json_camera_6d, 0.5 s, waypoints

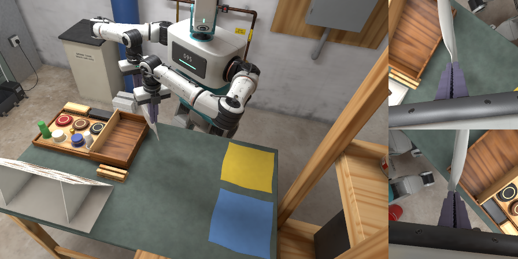R -252 -166 1126, -6 71 71, -89 28 -36, 2. L -168 -42 1016, -9 66 75, 89 -28 36, 3. Base. Camera 898, 7 -68 -73
{"right": {"position": [-0.252, -0.166, 1.126], "rotation": [0.451, 0.650, -0.612, -0.890, 0.282, -0.357], "gripper": 0.002}, "left": {"position": [-0.168, -0.042, 1.016], "rotation": [-0.449, -0.698, 0.558, 0.889, -0.284, 0.360], "gripper": 0.003}, "base": [0.000, 0.000, 0.000]}

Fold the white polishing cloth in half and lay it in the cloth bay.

{"right": {"position": [-0.270, -0.165, 1.118], "rotation": [0.308, 0.688, -0.658, -0.942, 0.124, -0.311], "gripper": 0.004}, "left": {"position": [-0.207, -0.036, 0.993], "rotation": [-0.301, -0.733, 0.610, 0.939, -0.117, 0.322], "gripper": 0.004}, "base": [0.000, 0.000, 0.000]}
